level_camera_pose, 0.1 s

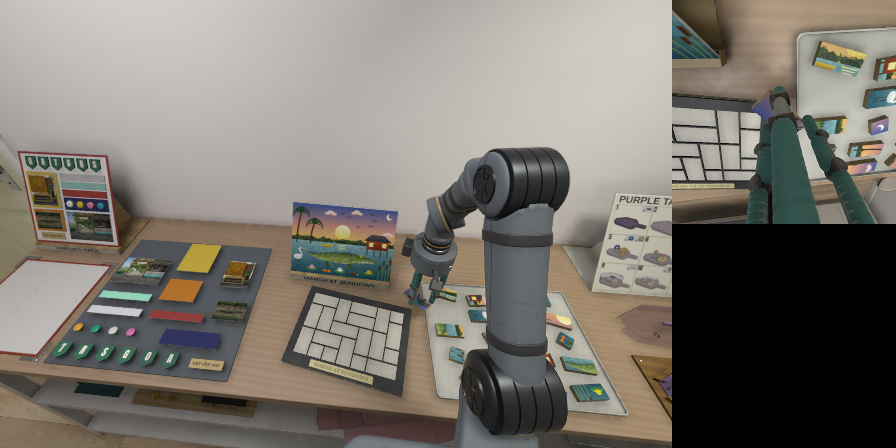R 232 703 482, 1 100 0, 83 -1 56, 49. Base. Camera 777, 0 67 74, 100 0 0
R558676371501600500583499556049 B500500500

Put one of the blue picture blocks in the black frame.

R547676371500600500598500522046
